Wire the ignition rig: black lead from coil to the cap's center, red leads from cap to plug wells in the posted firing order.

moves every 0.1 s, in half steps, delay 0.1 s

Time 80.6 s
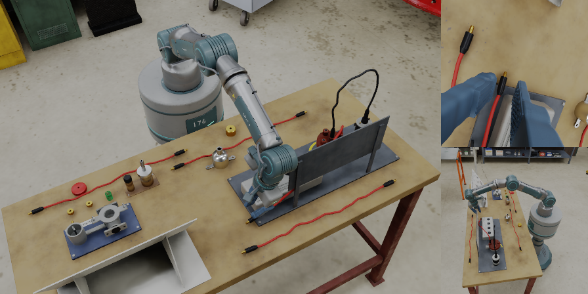C547 R506778440469594514453472584025e485685514

R502532506
R499516511
R500504506
hold
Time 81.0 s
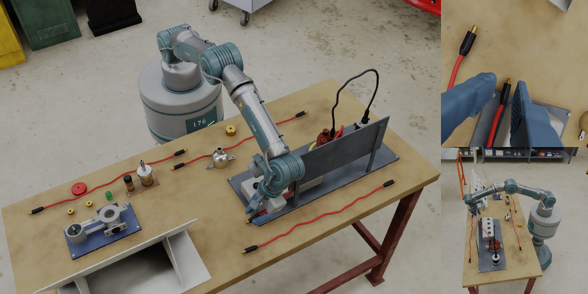C547 R506784440464592512451470582025e488692513

hold
R501516510500500500496
R502536520
R503546526498500501500
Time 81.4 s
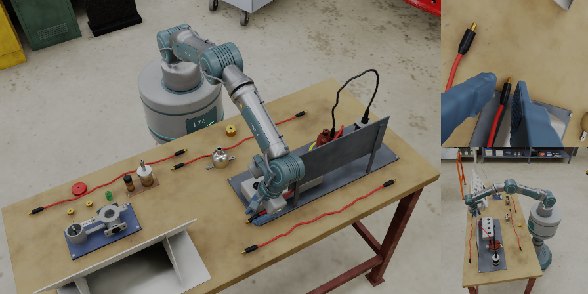C547 R506787441464592513451470582025e488692513

R503542524
R502536520
R501530516
R501520512500500500500
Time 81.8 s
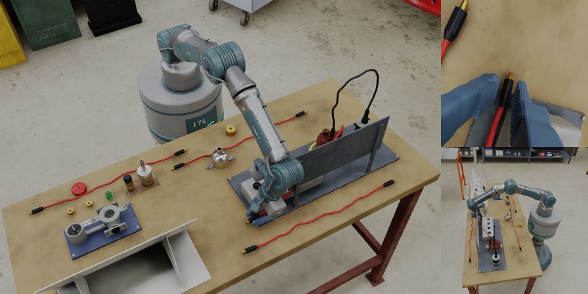C547 R506796445463592512452470582021e490693514

R500510508
hold
hold
hold
R500500506500500500479
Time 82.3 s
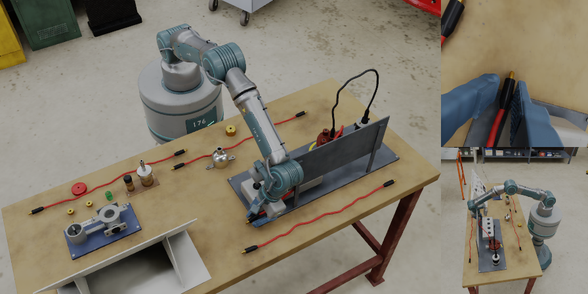C547 R506798446463592512452470582021e490693513

hold
hold
hold
hold
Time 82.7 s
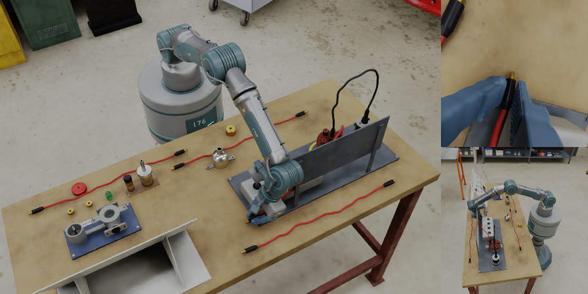C547 R506798446463592512452470582013e490693513

hold
R493480521
R487460533
R487440548501510487500
R492430550497518474500
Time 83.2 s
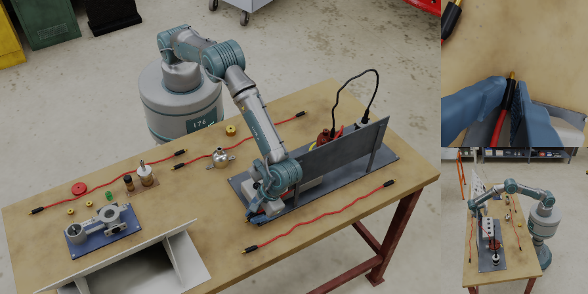C547 R505796447463592513453470583013e489689515

R496440543498526465500
R502454522498528463500
R502478506499518475500
hold
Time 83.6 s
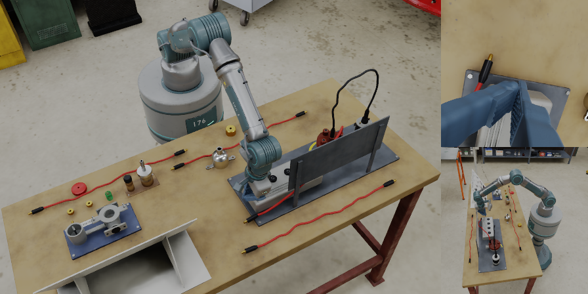C547 R504784455486598514462482591000e480671521

hold
hold
R498496480498500501521
R496496457497500505500
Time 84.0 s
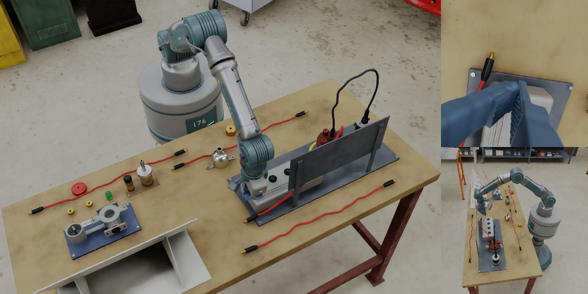C547 R504783455490599514464483592000e478670522

R494504443491496519500
R494516450486494531500
R501526475489494526500
R506532498493498512500
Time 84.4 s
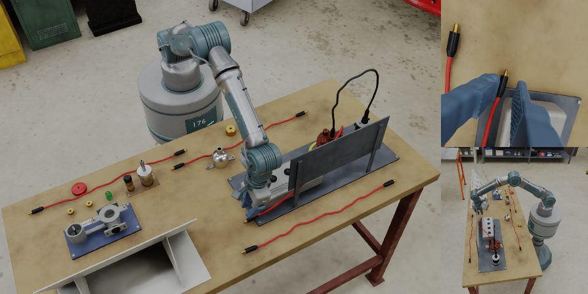C547 R503785444479597509464484592021e482679517

R504520507
hold
hold
hold
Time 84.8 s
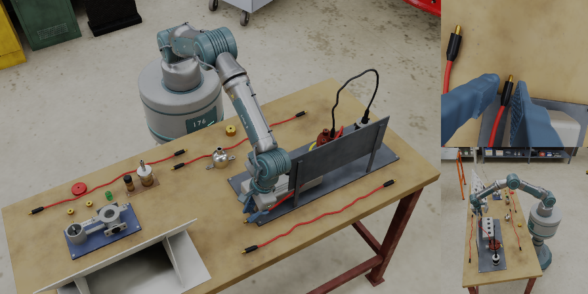C547 R504789444473596506464484592021e484682517

hold
R499498502
R499504504
R503514510
R504522513
R504524513
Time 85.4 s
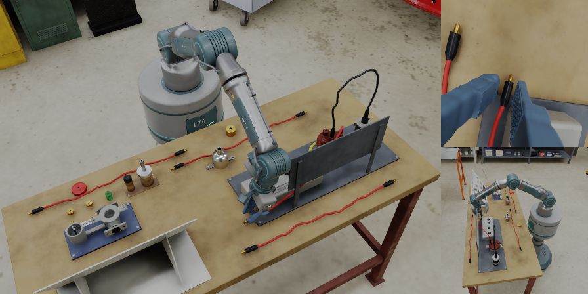C547 R504791444473596506464484592021e485682516

R503526512
R505528511
R505524509
R504514507
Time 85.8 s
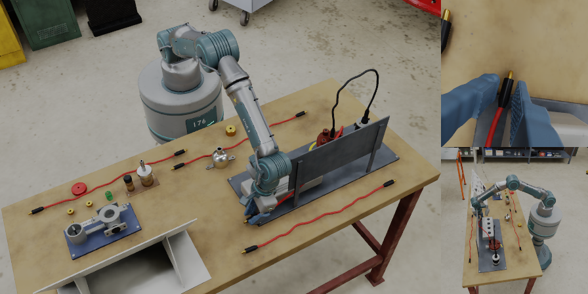C547 R505797447473596506464484592021e486684516

R504510507
R504506507501500502500
hold
hold
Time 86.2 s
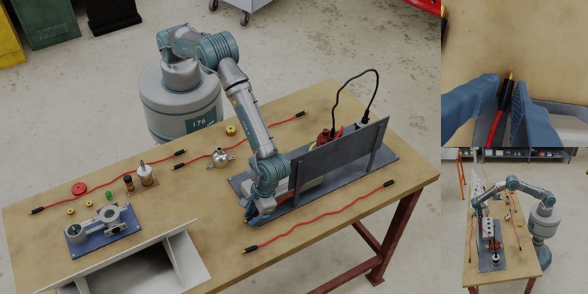C547 R505798447474596506464484592021e486685515

R506504507499500502479
hold
hold
hold
hold
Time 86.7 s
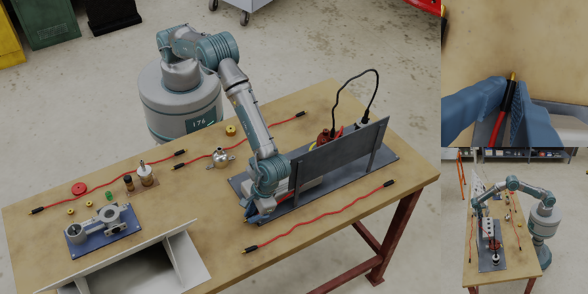C547 R505798447473596506464484592012e486685515

R506504507
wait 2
R504500505499500502510
R501496502499500502509
R499496502
hold
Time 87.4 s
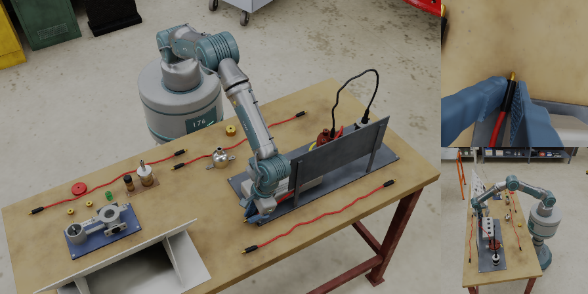C547 R505798447473596507463484592013e486685515

hold
hold
hold
R490498503502496499500
R482502501506492500500
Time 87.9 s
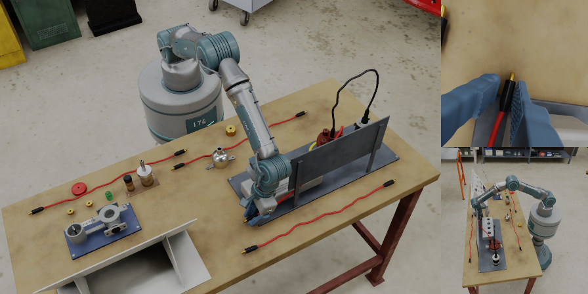C547 R505798447473596506463484592021e486685516

R484506501
R494512502
R499508502
R499502502
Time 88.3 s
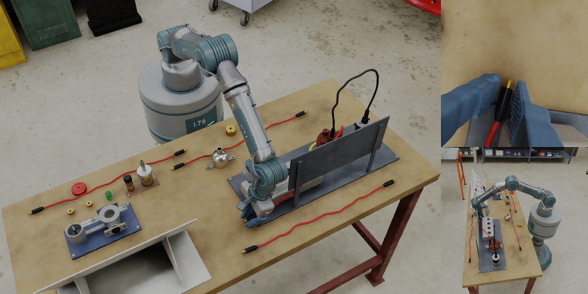C547 R502801447472596508460481590021e485686514

hold
hold
R501496502500500500479
hold
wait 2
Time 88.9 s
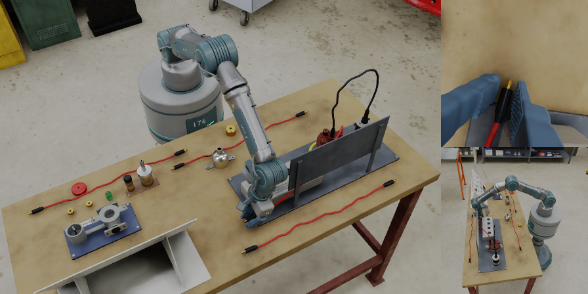C547 R502801447472596508460481590017e485686514

hold
R499498502
hold
hold
R487474498498500499500
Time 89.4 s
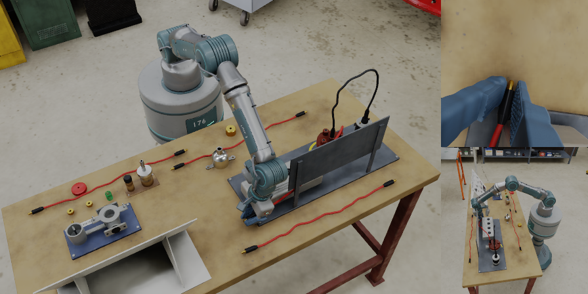C547 R502801447472596508460481590013e485686514

R474450495
R459428508
R448428529
R438450553499502496500
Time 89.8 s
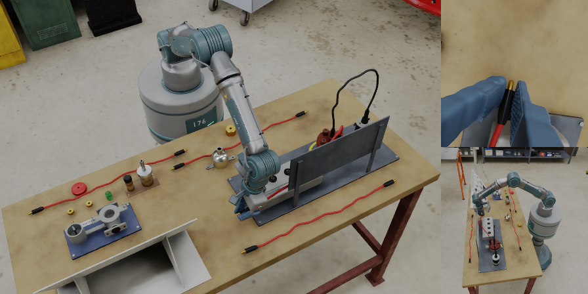C547 R496791447473596507460483590013e481679517

R434486567495504491500
R441532563492506486500
R457562548491506484500
R476568526495504489500
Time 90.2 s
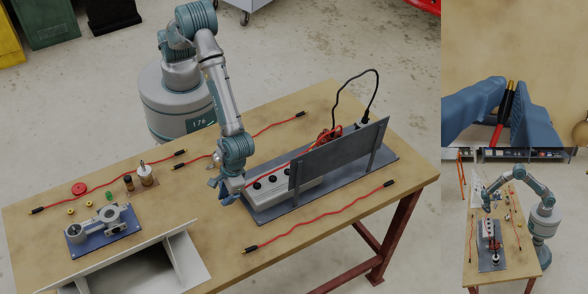C547 R484791459481598503462490592013e472664525

R490552509
R501526504
R501506504
R501498504
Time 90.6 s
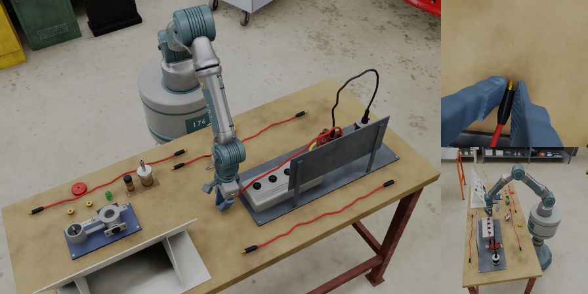C547 R482800461484599502463493593013e471666522

hold
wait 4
R502498501
hold
hold
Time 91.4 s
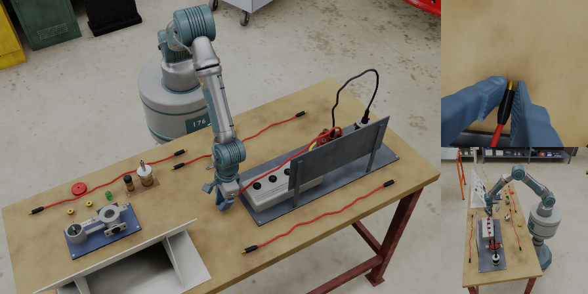C547 R482800461484599502463493593013e471666522

hold
R499498504500500500513
hold
R498498507
R499498504
hold
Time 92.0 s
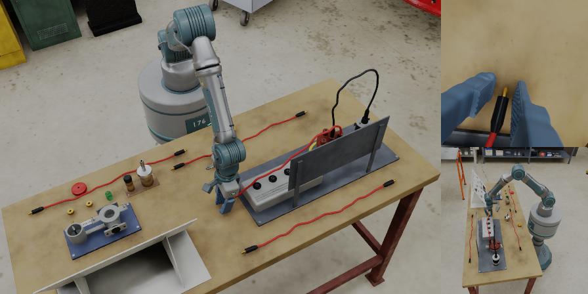C547 R482801462484599502463492593026e471666522

hold
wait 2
R510492505491502511500
R519486509482504524500
R528482511477506529500
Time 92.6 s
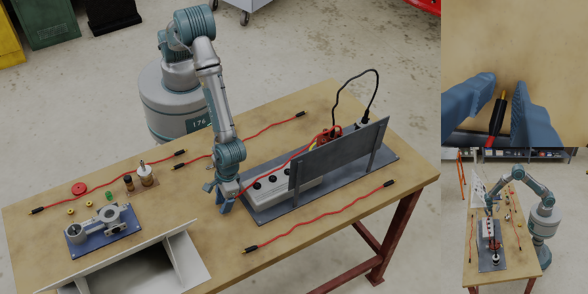C547 R482800462482598500464493593026e472665523

R525482507479506527500
R514488504486504517500
R505494503
hold
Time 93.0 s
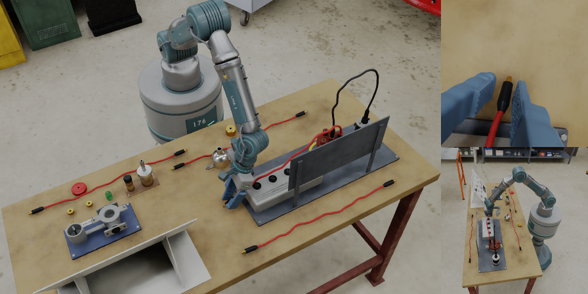C547 R487798463464593488467500595026e481665527

hold
R499498502500500500474
hold
hold
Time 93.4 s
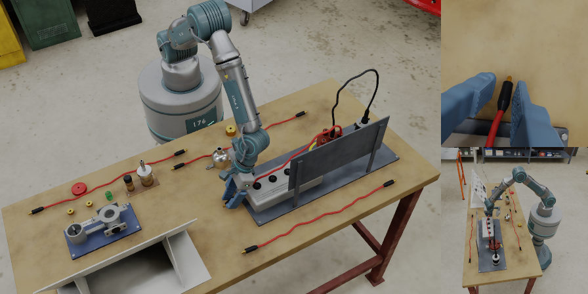C547 R487798463464593488468500595026e481665527

hold
hold
hold
R501472502
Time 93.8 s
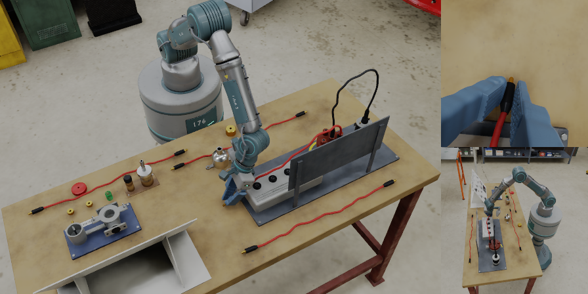C547 R487798463464593488468500595013e481665527

R501446504499500498500
R507434509500508485500
R515440515502518470500
R521450517504524462500
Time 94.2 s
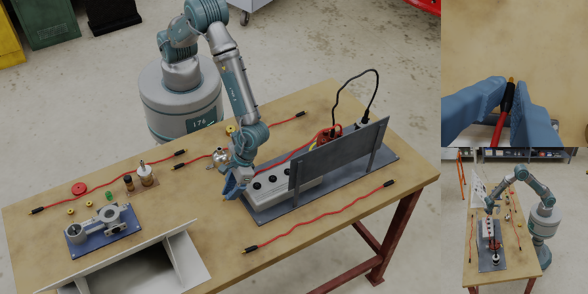C547 R488789464467594488469501595013e478660531

R524462518504526455500
R526468519503526453500
R528468519503526453500
R531468520503526453500
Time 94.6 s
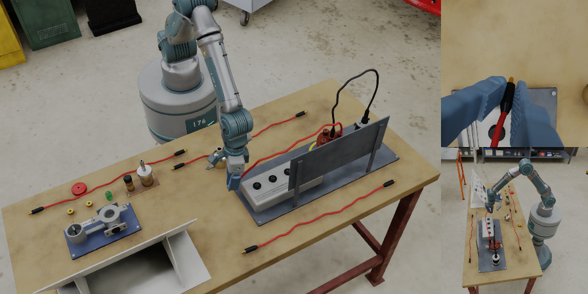C547 R492781467495600493489506599013e469651537

R533470522503526453500
R537472519503526453500
R542476517503526453500
R551490510504524455500
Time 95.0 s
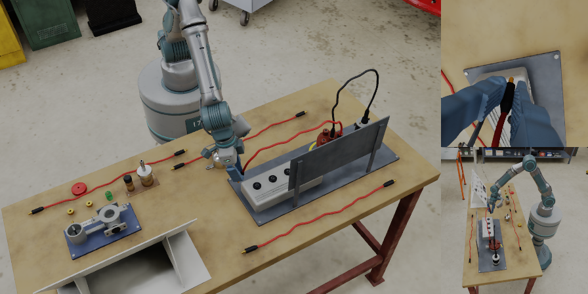C547 R499775471525596493510505599013e462646542

R555502503503522460500
R551514496501514475500
R542516494
R525512499
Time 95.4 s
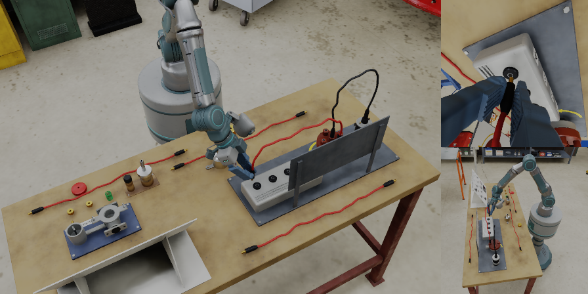C547 R510775471548587489526499597013e461647540

R509502502
hold
hold
hold
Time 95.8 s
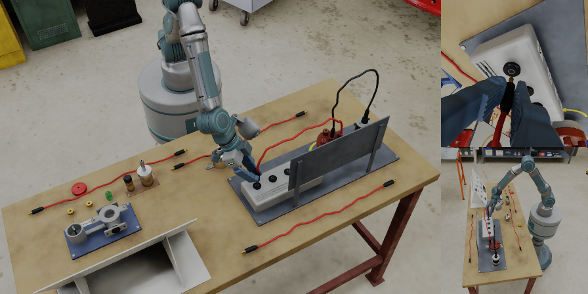C547 R513777470549587488526499597013e463648539

R500504500499500498500
R498510499
R498512499499500498500
R498510501
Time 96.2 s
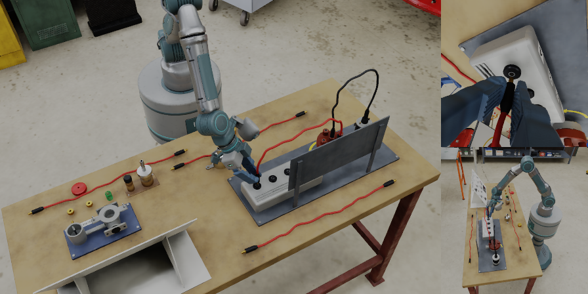C547 R512778470549586488526498597013e463649538

R499510502
R499512504
R501508502
hold
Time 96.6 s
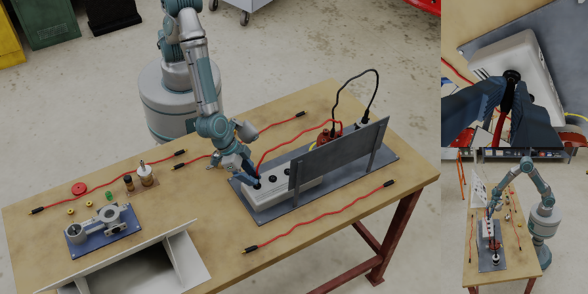C547 R512781470550586488526499597013e463651536

hold
hold
R501510502
R501522502
R501528502
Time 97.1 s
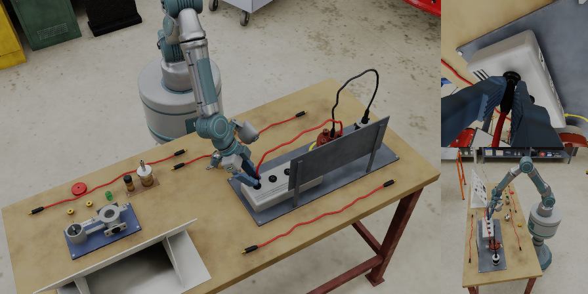C547 R512782470550586488526499597013e463651535

R502530501
hold
R505526503
R503516503
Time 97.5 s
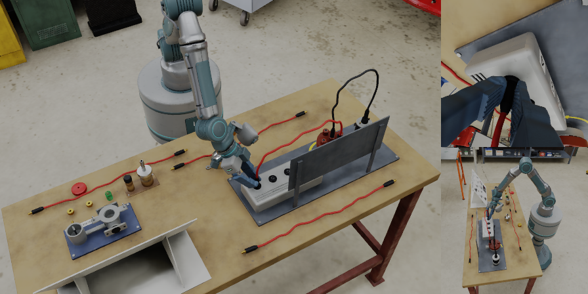C547 R512783470551585487526499597013e463652534

R501506504
R501504504
hold
hold
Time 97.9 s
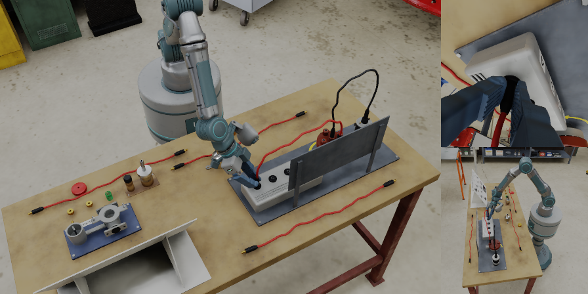C547 R512783470550586488526499597013e463652534

R501498504
R501494504
hold
hold
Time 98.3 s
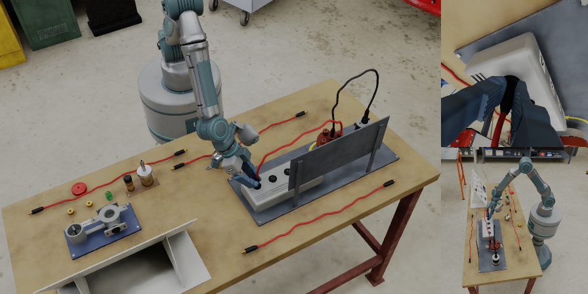C547 R512783470549586488526499597013e463652534

R501494504499500498513
R502496506
hold
hold
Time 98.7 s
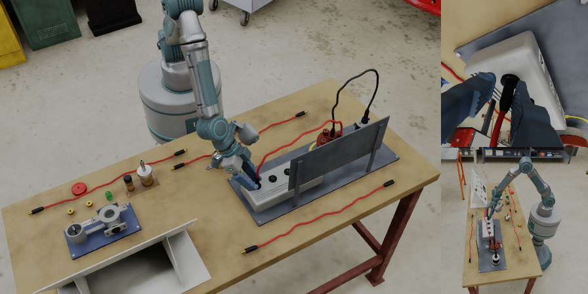C547 R512783470550586488526499597026e463652535

hold
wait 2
R479480508
R458462512501502502500
R431452520506516500500
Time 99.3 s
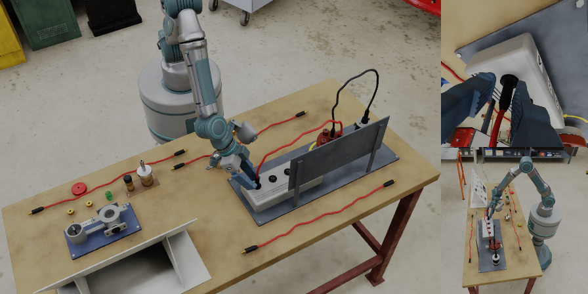C547 R510780470550586488526498597026e463651536

R420458525514530498500
R420472527522542498500
R429486527527546499500
R436496525529548498500
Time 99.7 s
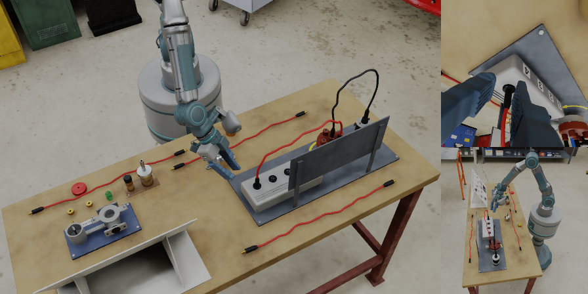C547 R494773475548587486547488587026e454644544

R440498523530548497500
R442498523531548499500
R444500522529548500500
R443502520529548500500
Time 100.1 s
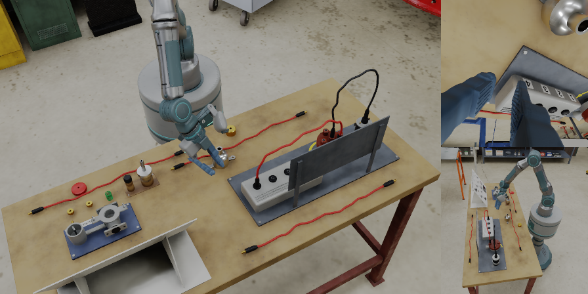C547 R482773480545588489573470561026e449641547

R444502516529548498500
R451502495527548499500
R463502471525550501500
R496500443525550501500
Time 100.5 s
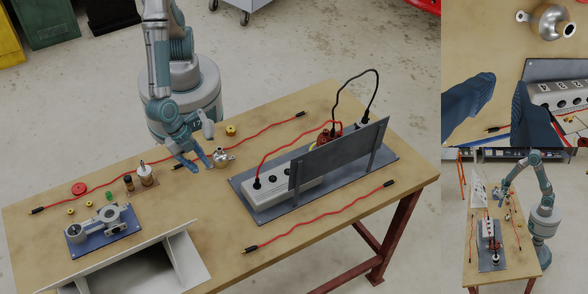C547 R471774480543590491588460525026e444641547

R530500425525550501500
R553498418524550504500
R560498420524550504500
R561496424521552502500
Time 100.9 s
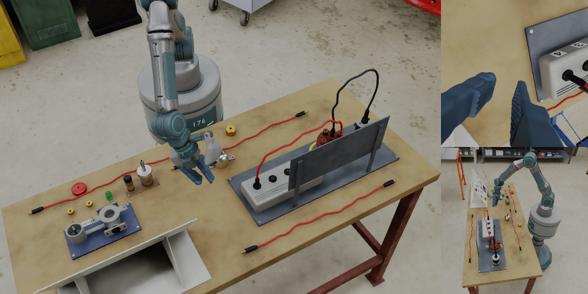C547 R477774464538592493591461485026e447647539

R559498425520554503500
R559500425518554503500
R560502427516554504500
R559506429513556502500
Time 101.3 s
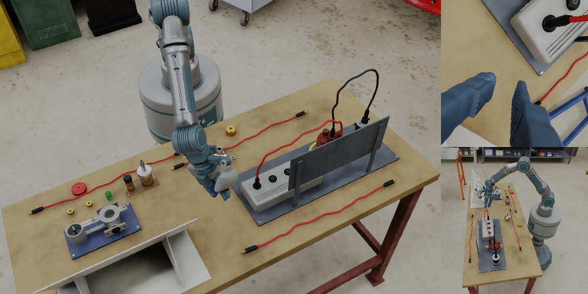C547 R489775448533594494579469447026e455655529

R557508430511556503500
R555516430511556503500
R555526430509552504500
R549546432504542501500
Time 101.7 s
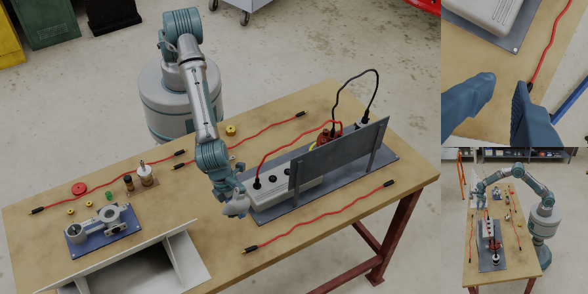C547 R501778432527596491552478418026e463666520

R542560436500528500500
R520558455500516500500
R503544474
R495522491
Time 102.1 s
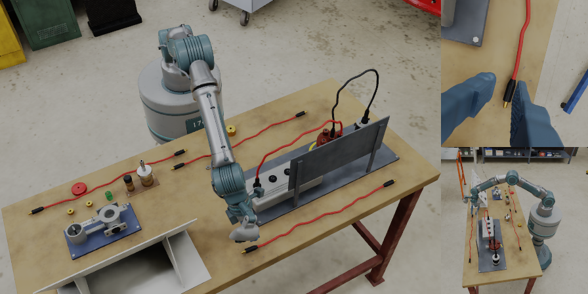C547 R508790420524596489537481409026e469682511

hold
hold
hold
R503510495498500501500
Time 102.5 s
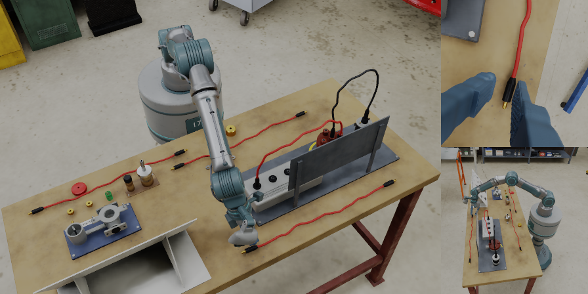C547 R507792420525596489537480409026e469685509

R502522487497500503500
R499534484
R494534485
R491530492
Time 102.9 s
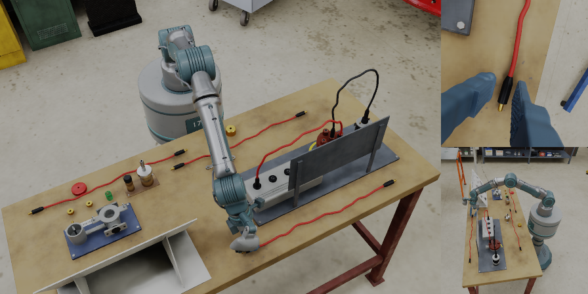C547 R507798417524596488537479409026e470689507

R494520495
R498510499
hold
hold
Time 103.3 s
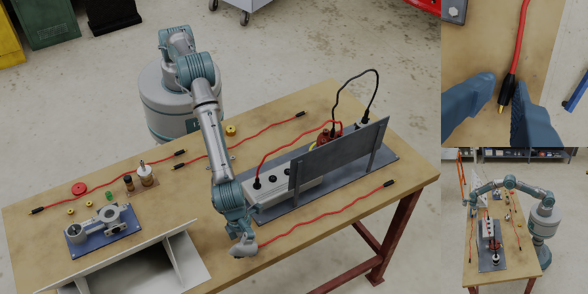C547 R506801415524596488537479409026e469693505

R498502501498500501474
hold
hold
hold
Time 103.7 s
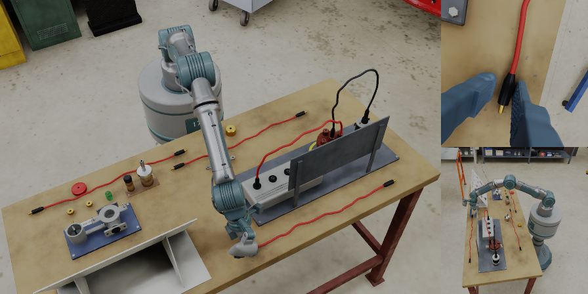C547 R506802415523596487537479409016e469693505

hold
hold
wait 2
R488476501498500499500
R475452501
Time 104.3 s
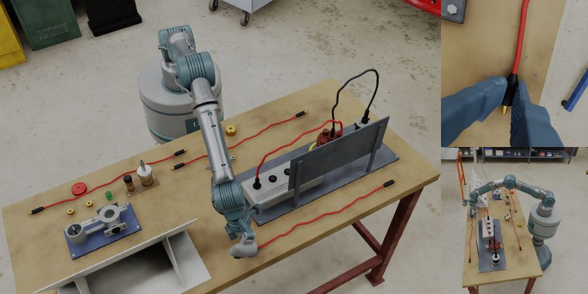C547 R506802415523596487537479409012e469693505

R468420511496500499500
R469406530496500499500
R468404549
R462420563500498500500
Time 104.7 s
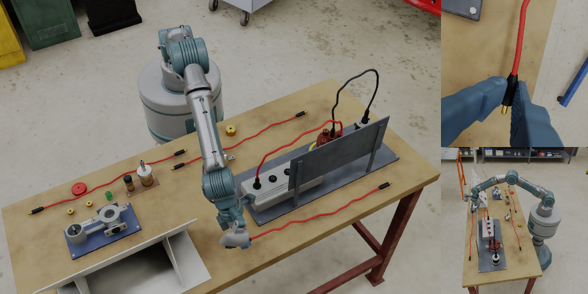C547 R500788417524596484537475410012e465680510

R451442576505498503500
R443462585509500504500
R441480592511504503500
R439492592513508502500
